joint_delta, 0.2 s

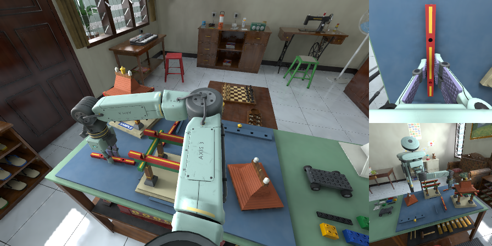R joints 18 101 -95 104 -80 82 10, 645 276 31, 1 0 -100, 96 -27 1, 15. Torso joints 609. Base. Camera 240 -5 566, 75 -4 -66, -6 -100 0

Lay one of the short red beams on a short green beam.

R500501502500502501500485 B500500500
